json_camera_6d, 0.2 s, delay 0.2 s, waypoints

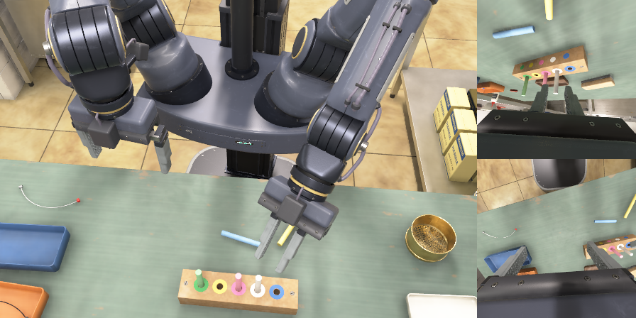R -172 -4 662, 1 60 80, 97 20 -16, 110. L 53 158 669, -41 88 23, 81 47 -35, 30. Camera 728, -1 -60 -80
{"right": {"position": [-0.172, -0.004, 0.662], "rotation": [0.260, -0.774, 0.577, 0.965, 0.204, -0.162], "gripper": 0.110}, "left": {"position": [0.053, 0.158, 0.669], "rotation": [0.418, -0.039, 0.908, 0.811, 0.467, -0.353], "gripper": 0.030}}

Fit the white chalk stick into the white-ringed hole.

{"right": {"position": [-0.172, -0.004, 0.662], "rotation": [0.260, -0.773, 0.578, 0.965, 0.204, -0.162], "gripper": 0.110}, "left": {"position": [0.073, 0.095, 0.635], "rotation": [0.421, -0.036, 0.906, 0.810, 0.463, -0.358], "gripper": 0.030}}
